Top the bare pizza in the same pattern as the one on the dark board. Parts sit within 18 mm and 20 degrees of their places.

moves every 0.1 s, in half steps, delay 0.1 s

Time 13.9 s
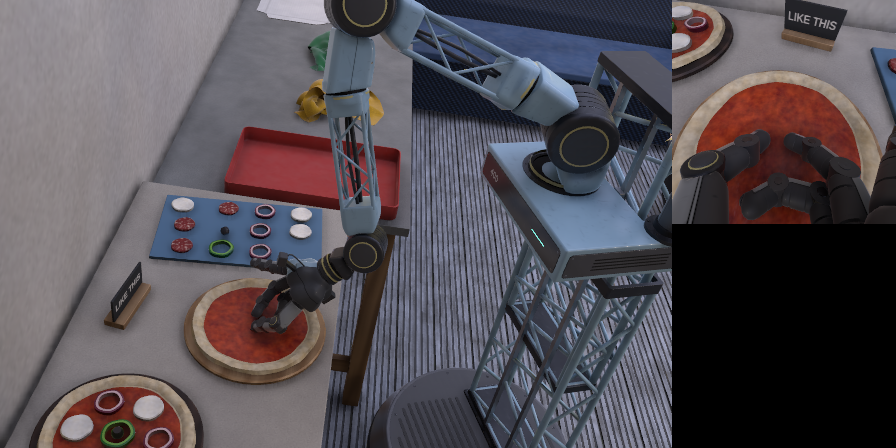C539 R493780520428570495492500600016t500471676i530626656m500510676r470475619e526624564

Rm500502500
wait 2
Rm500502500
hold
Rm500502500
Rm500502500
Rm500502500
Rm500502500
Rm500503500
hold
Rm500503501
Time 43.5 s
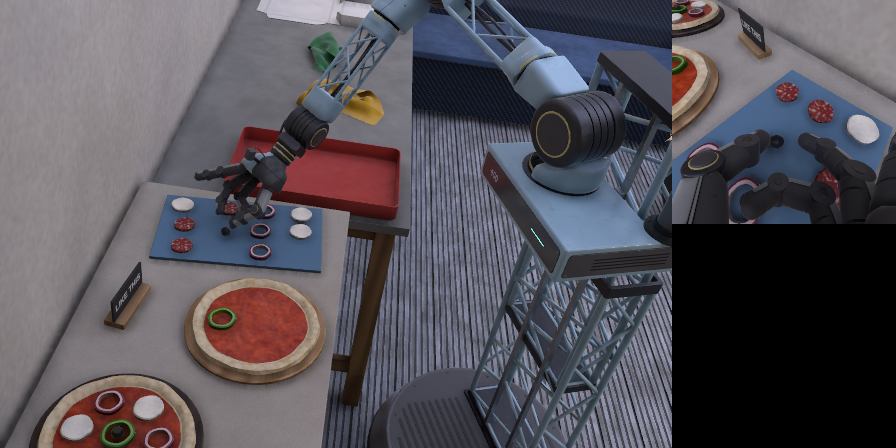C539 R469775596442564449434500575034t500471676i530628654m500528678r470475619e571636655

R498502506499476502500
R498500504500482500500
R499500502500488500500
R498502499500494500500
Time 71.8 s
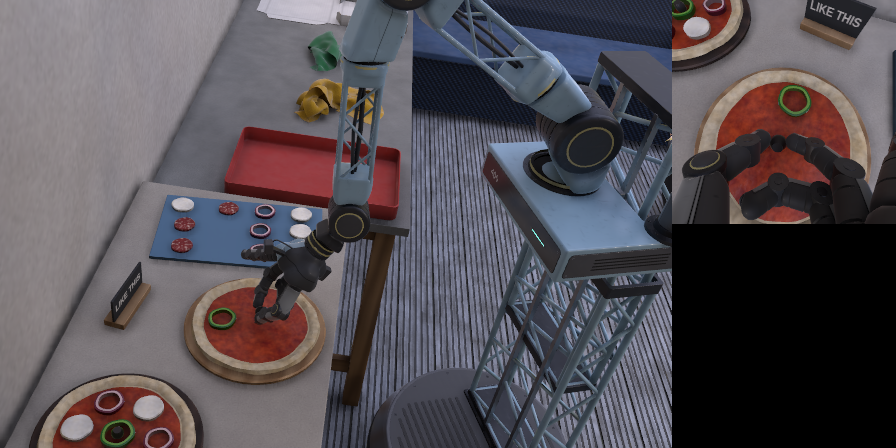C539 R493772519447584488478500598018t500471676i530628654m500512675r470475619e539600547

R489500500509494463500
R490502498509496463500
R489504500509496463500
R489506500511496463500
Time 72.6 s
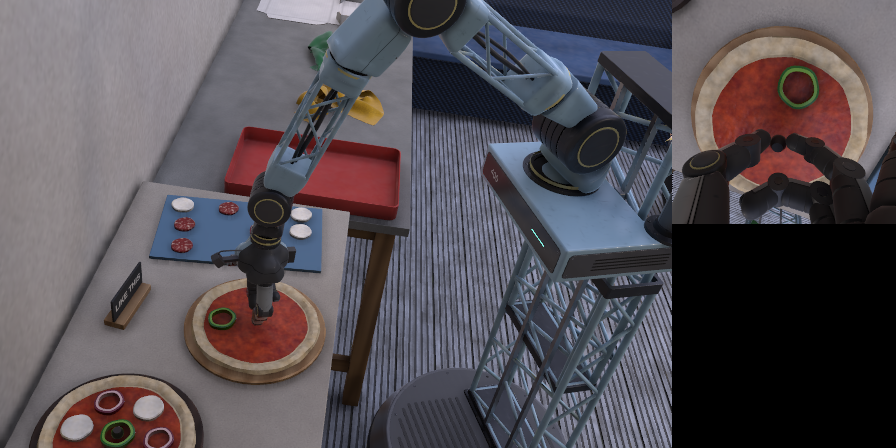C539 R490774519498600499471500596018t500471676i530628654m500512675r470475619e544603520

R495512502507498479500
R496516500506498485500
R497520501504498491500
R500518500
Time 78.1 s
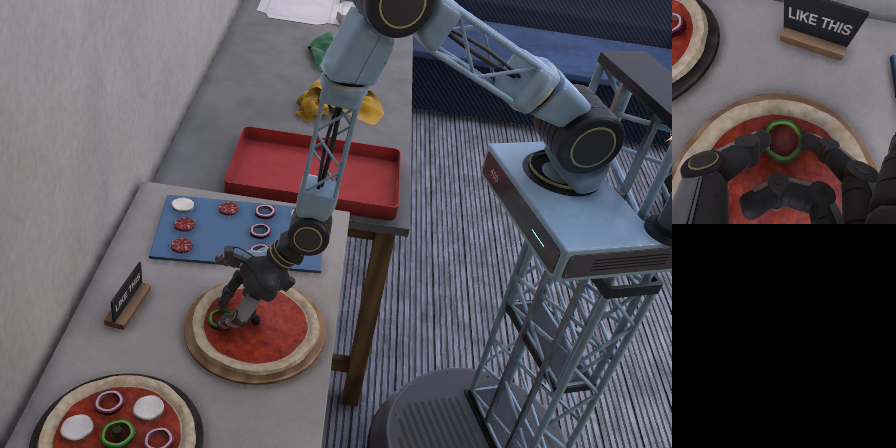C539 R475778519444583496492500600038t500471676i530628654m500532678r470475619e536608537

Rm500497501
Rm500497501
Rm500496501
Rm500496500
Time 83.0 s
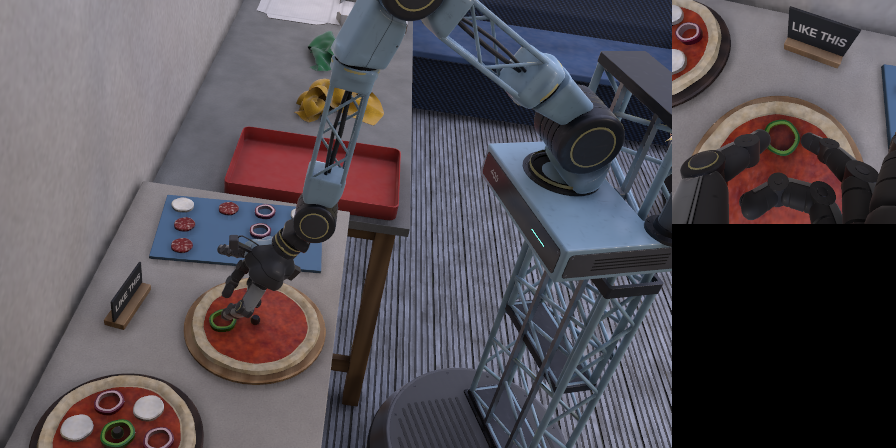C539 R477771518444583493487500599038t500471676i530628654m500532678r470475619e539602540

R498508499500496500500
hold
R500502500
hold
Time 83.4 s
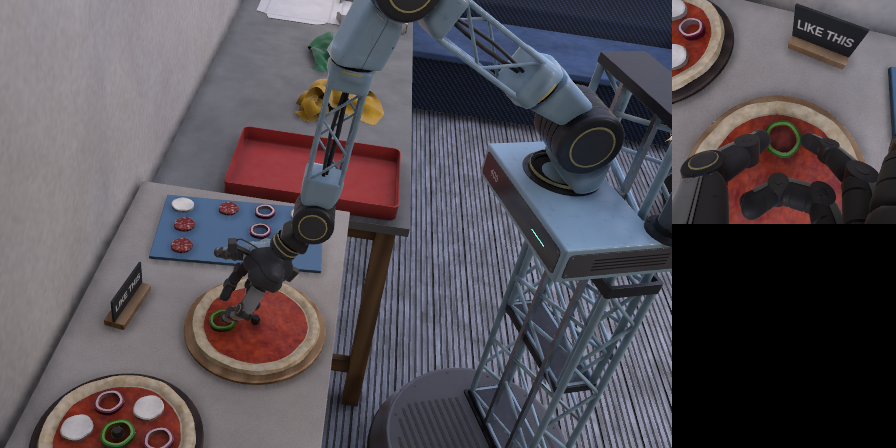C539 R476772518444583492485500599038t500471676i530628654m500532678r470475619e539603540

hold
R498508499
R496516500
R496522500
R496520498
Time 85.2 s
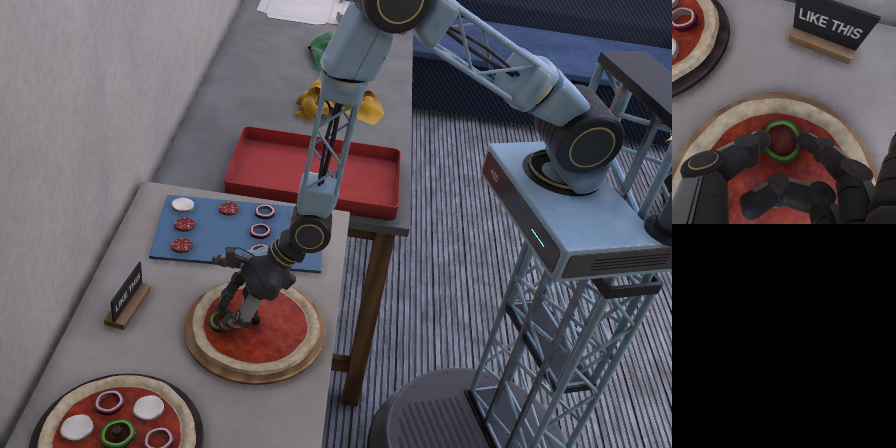C539 R475777518444583492485500599032t500471676i530628654m500526680r470475619e535608540

Rm500495500
Rt500501500m500494499
Rt500502500m500494499
Rt500503500
Rt500505499
Rt500506499
Rt500507498
hold
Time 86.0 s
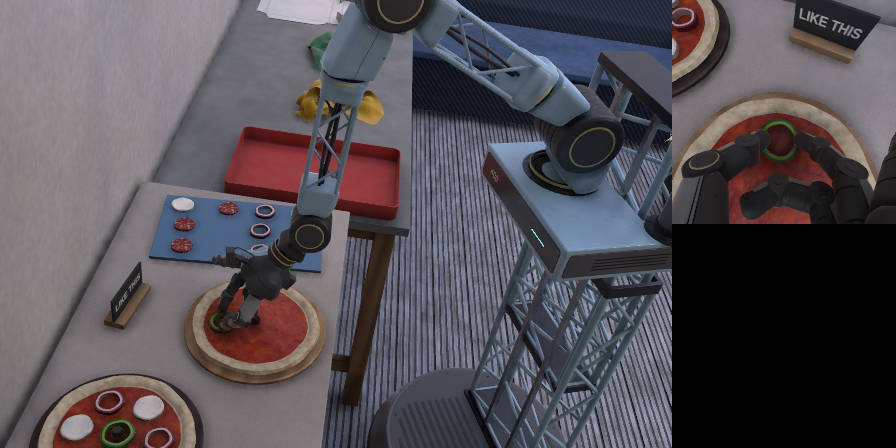C539 R475777518444583492485500599029t500471676i530628654m500523680r470475619e535608540

hold
R500500500
R500498500
hold
hold
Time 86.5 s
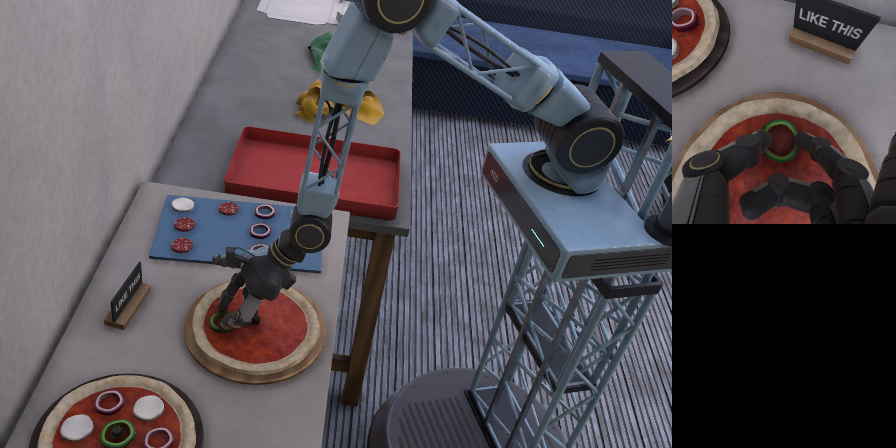C539 R475777518444583492485500599029t500472676i530628654m500524681r470475619e536608540

hold
R500498500
hold
R500498500
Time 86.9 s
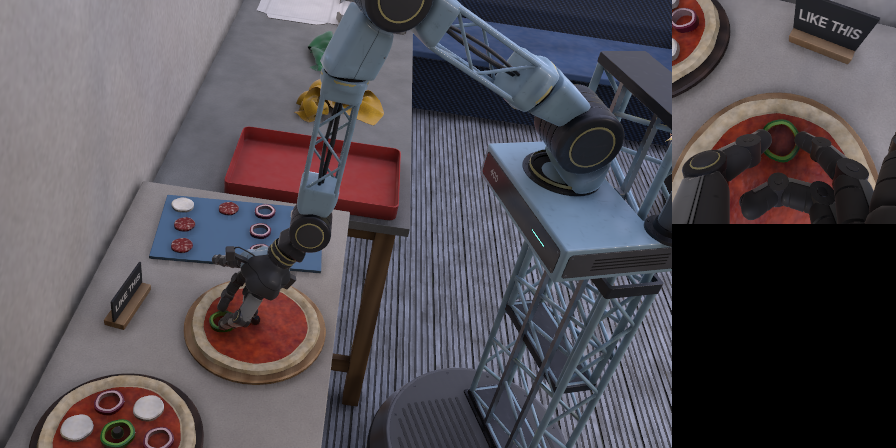C539 R475777518444583492485500599028t500472676i530628654m500524681r470475619e536608540

R500496500
R500494500
R500490500
R500486500
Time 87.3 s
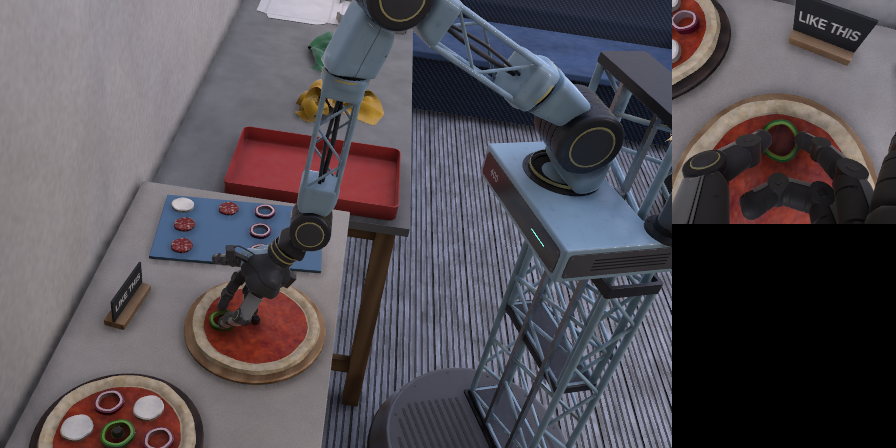C539 R475776518444583492485500599028t500472676i530628654m500524681r470475619e536607540

R502480501
R506474500
R511474500
R515480500
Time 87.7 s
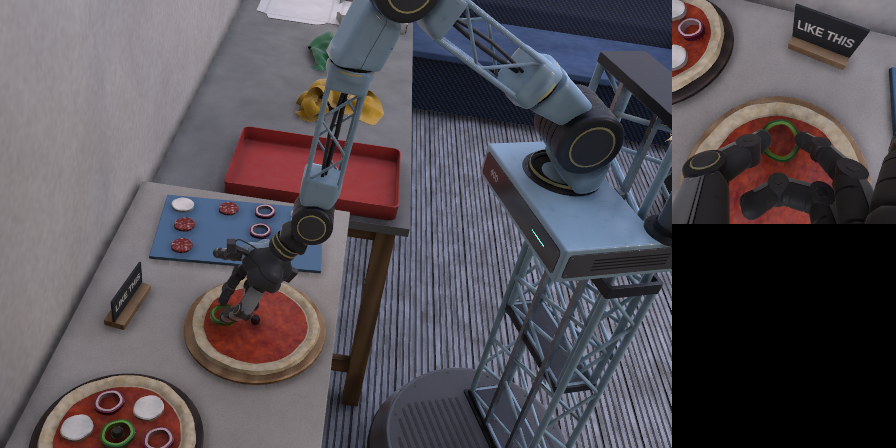C539 R476771518444582492485500599028t500472676i530628654m500524681r470475619e538603541

R511488500
R504494502
hold
hold
R508492501
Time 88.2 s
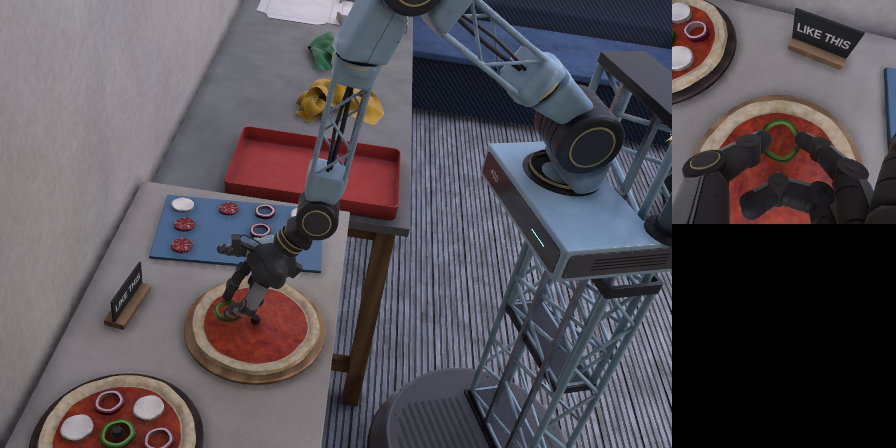C539 R478769518444583492485500599028t500472676i530628654m500524681r470475619e540600541

R521482502500502500500
R543478505499506502500
R560484506499508502500e520478482
R559510505500508500500e504500480
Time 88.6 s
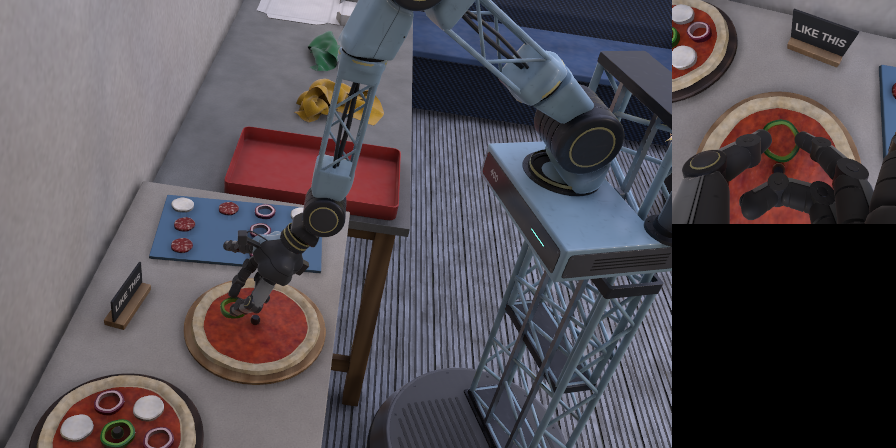C539 R482766519444582493487500599028t500472676i530628654m500524681r470475619e543597541

R544536503500506500500
R524550504
R510548502
R504536500
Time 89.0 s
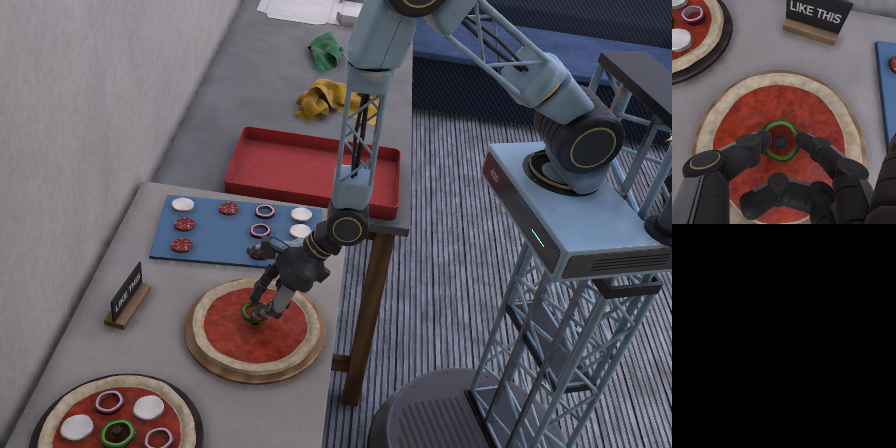C539 R492772520443582495492500600028t500472676i530628654m500524681r470475619e541601538

R501522498
R500510500
hold
hold
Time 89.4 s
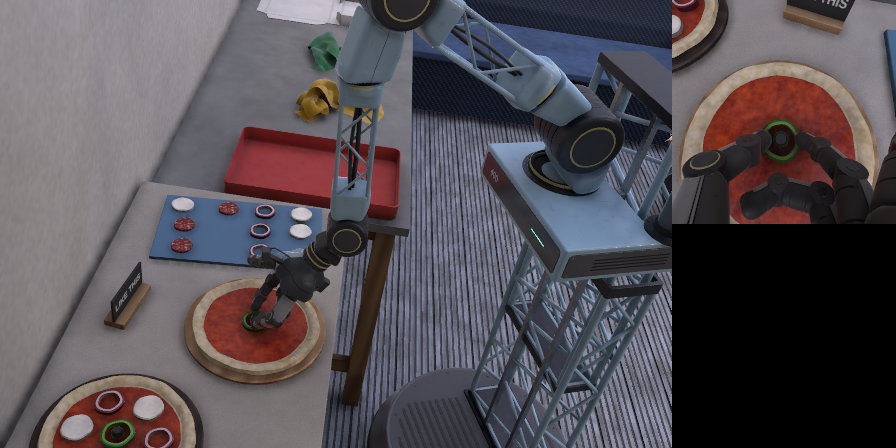C539 R492777520443582495491500600028t500472676i530628654m500524681r470475619e537606538

Rt500498500m500504500
Rt500497500m500505500
Rt500496500
Rt500499500m500502500
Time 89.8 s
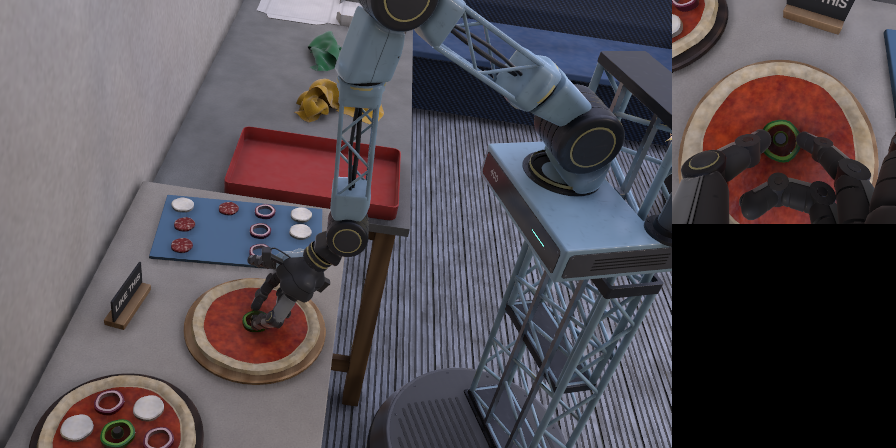C539 R493777520443582495491500600033t500471676i530628654m500527680r470475619e537606538

Rm500500499
Rt500502500m500501499
hold
Rm500501499
Rm500500499
hold
Rm500500499
hold
R499498502
R499488502500502500500
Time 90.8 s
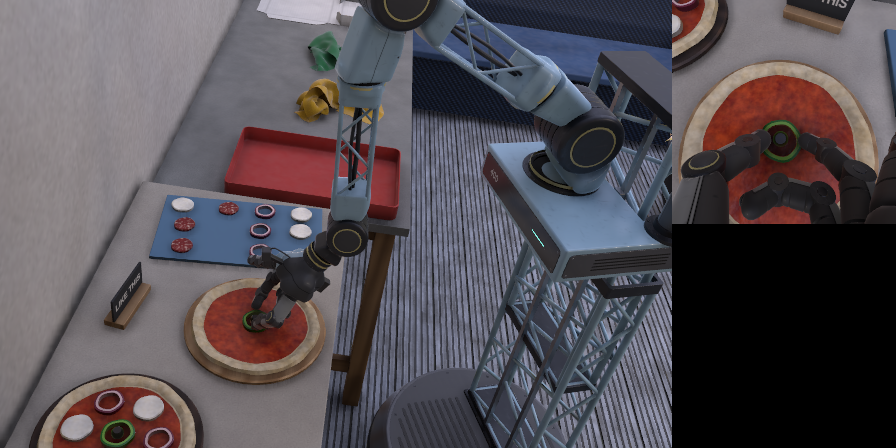C539 R492777520443582495491500600034t500471676i530628654m500528678r470475619e537606538

R502476505501506498500
R509462521501512498500
R516456546500518500500
R524462573500524500500
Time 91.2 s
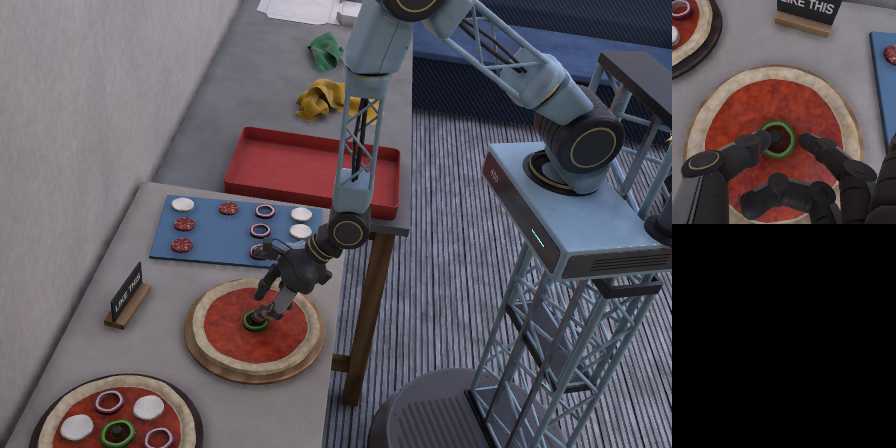C539 R493772523443582499497500600034t500471676i530628654m500529678r470475619e540601538

R530476593501526498500
R534488601501522498500
R535494603501520498500
R535498603501518498500e503492555
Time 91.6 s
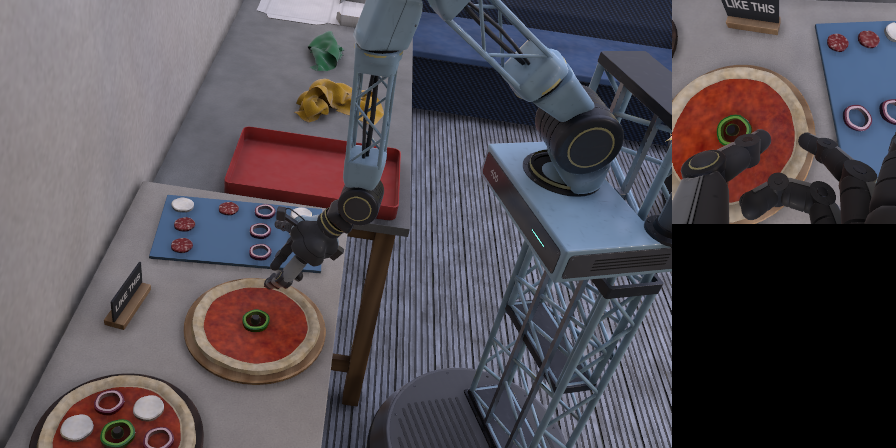C539 R500767542445583508514500599034t500471676i530628654m500529678r470475619e544595546

R535500603500518500500e499496558
R536504602500516500500e497502564
R535508603501514498500
R535510603501514498500
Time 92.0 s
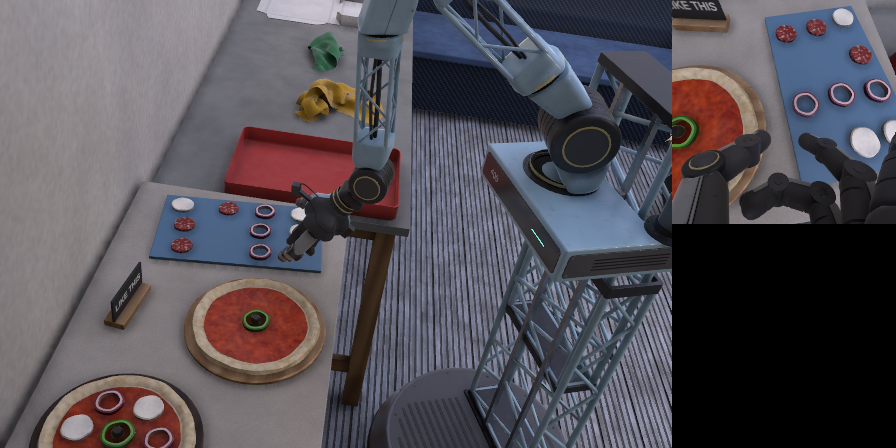C539 R507767564446583514526500596034t500471676i530628654m500529678r470475619e544594559

R534510601500512500500
R533514596500512500500
R531516591501510498500
R527518576501508498500
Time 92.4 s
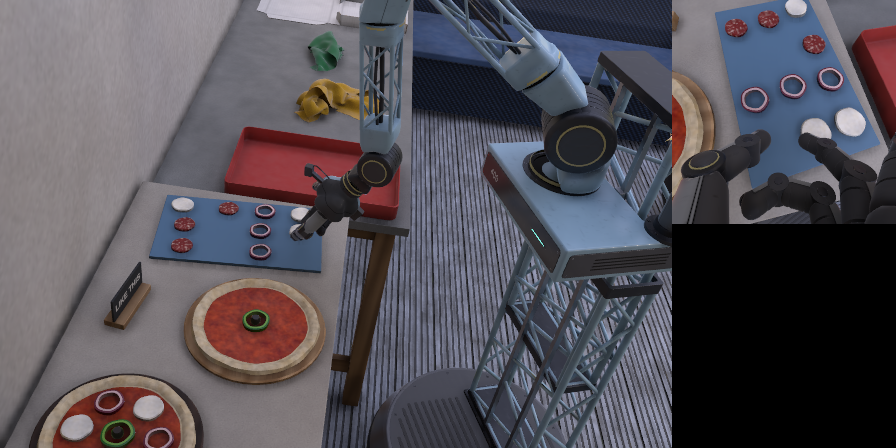C539 R514770586448583519535500594034t500471676i530628654m500529678r470475619e544596576

R521518559500506500500
R512518538500504500500
R505516519500502500500
R503510508
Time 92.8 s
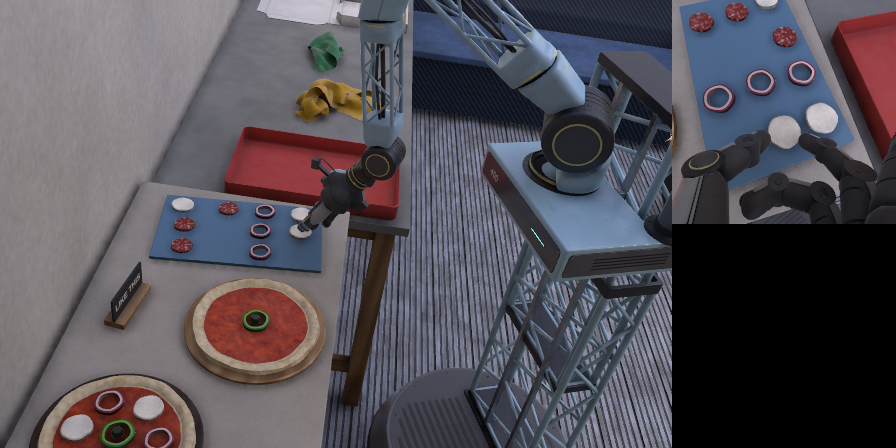C539 R517774597449584521538500592034t500471676i530628654m500529678r470475619e543601588

hold
hold
hold
R504506495
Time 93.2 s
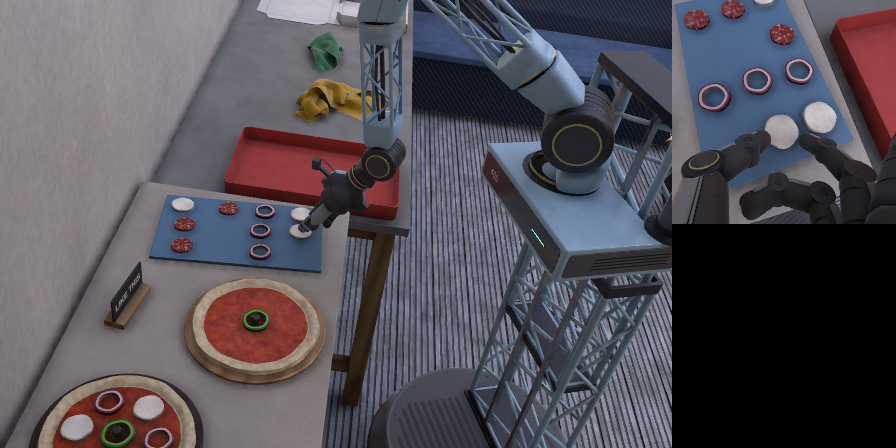C539 R518775598450584521538500592034t500471676i530628654m500529678r470475619e543602589

R509512495
R511520494500502500500e481524494
R511526494
R509528495
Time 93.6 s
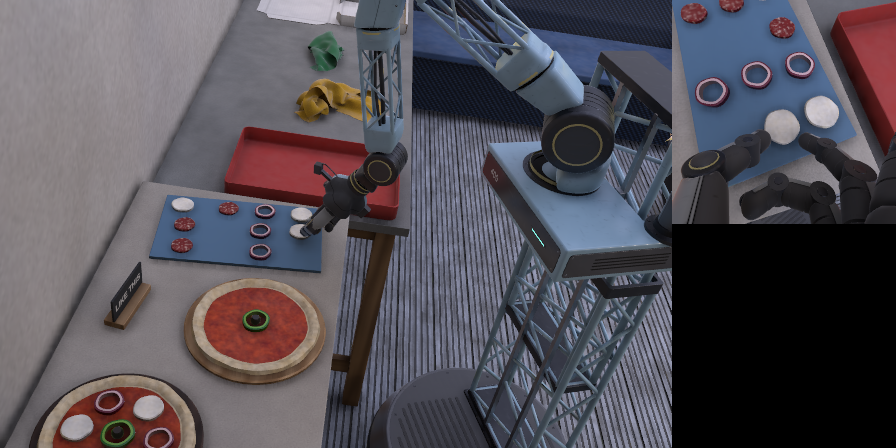C539 R519778597450584521539500592034t500471676i530628654m500529678r470475619e541604588

R503522497
R503516499
R500510500
R500506500
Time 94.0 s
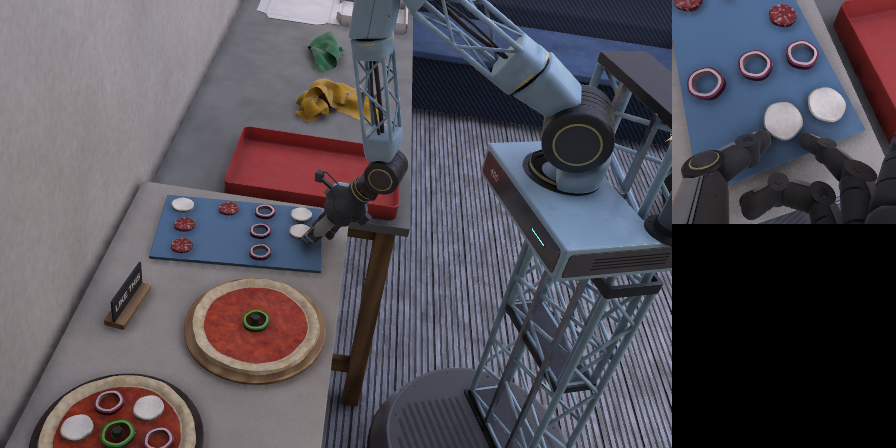C539 R520782596450584521539500592034t500472676i530628654m500529678r470475619e537610589

Rt500499500
Rt500499501
Rt500498501
R499502502
R497496503
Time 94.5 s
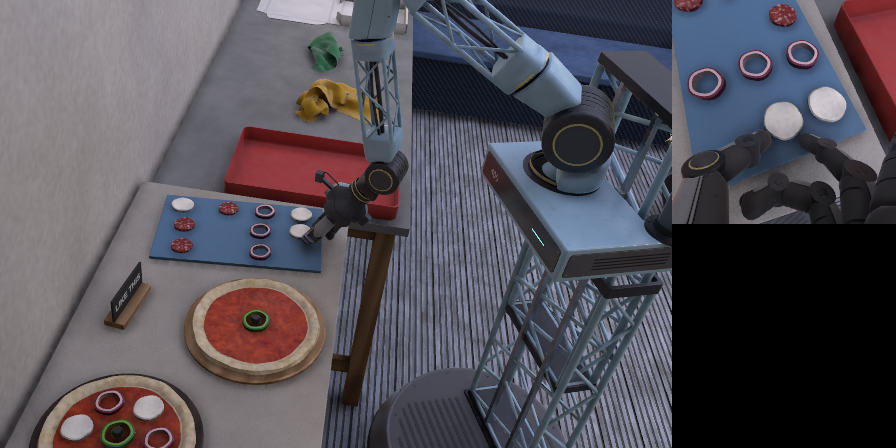C539 R520782596449584521539501592034t500472676i530628654m500529678r470475619e537610589

R492488503t500498501
R479486509t500499500
R469490513t500501500
R470498514
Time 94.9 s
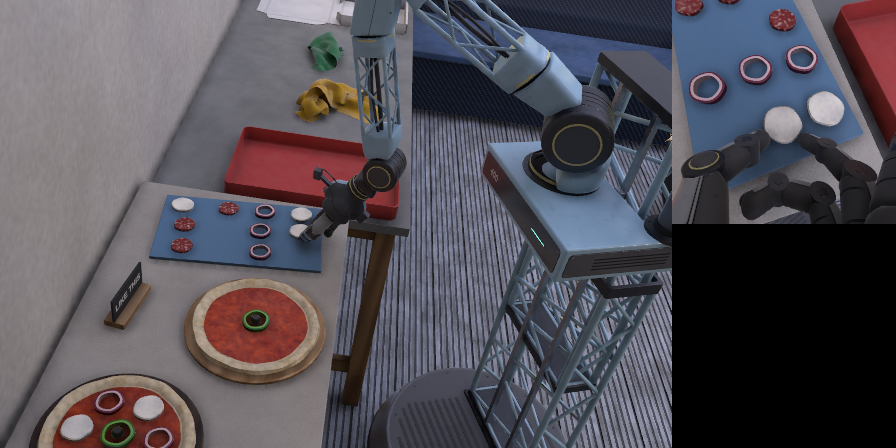C539 R518780597450584521539500592035t500470676i530628654m500529678r470475619e539608589

R484504508
hold
R498500499
Rt500501499
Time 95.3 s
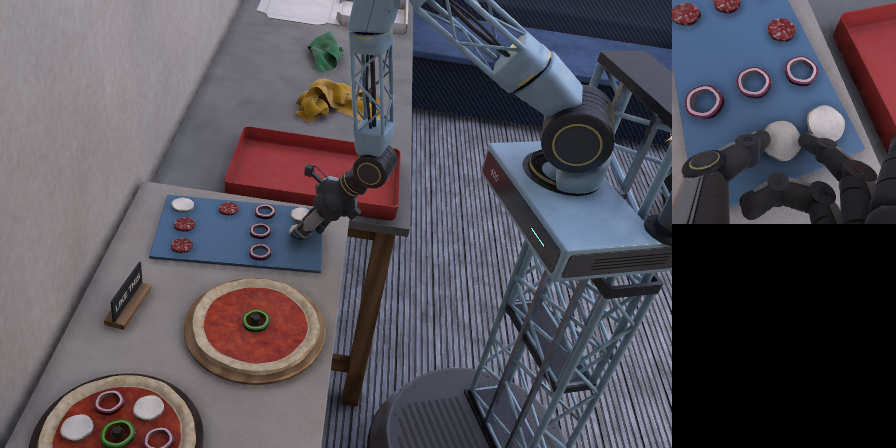C539 R514780599450584521539500592034t500471676i530628654m500529678r470475619e539607589

hold
Rm500497501
Rt500499500
Rt500499500m500497501
Rm500497501
Rm500496501
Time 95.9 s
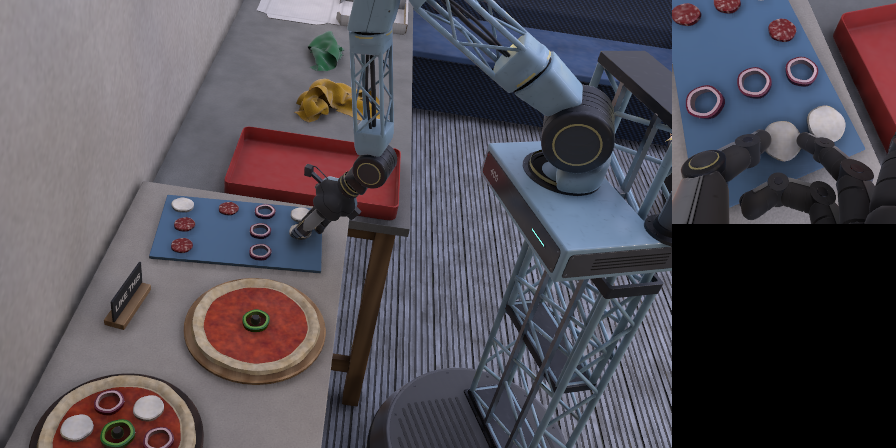C539 R514780599450584521539500592031t500471676i530628654m500526679r470475619e539607589

Rm500496500
Rm500496500
Rm500496500
Rm500496500
Rt500501501
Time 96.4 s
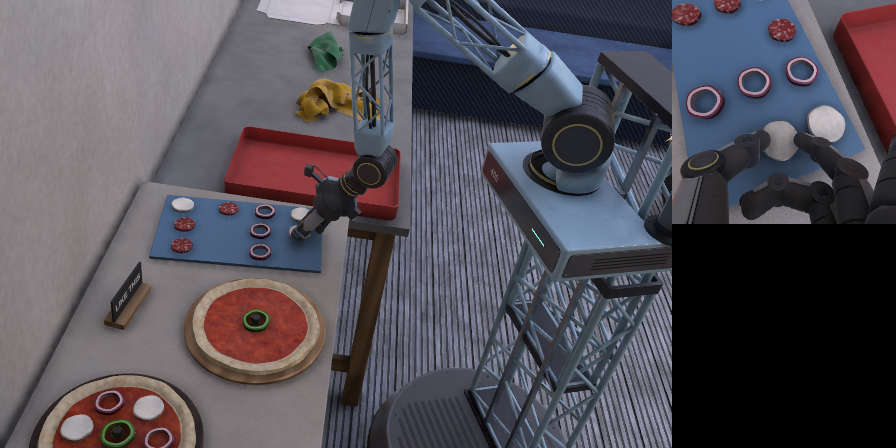C539 R514780599450584521539500592028t500471676i530628654m500522680r470475619e539607589

hold
Rt500503501
Rt500504500
Rt500504499
Rt500504498
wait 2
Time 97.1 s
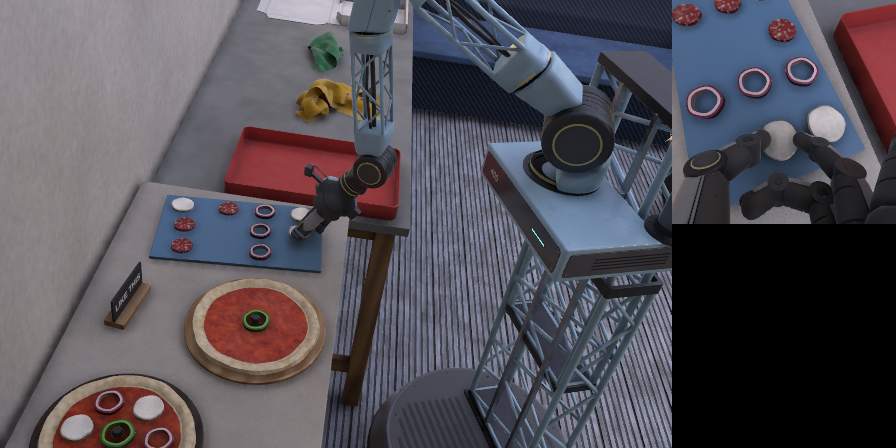C539 R514780599450584521539500592027t500472676i530628654m500522680r470475619e539607589

R500500500
R500498500
hold
hold
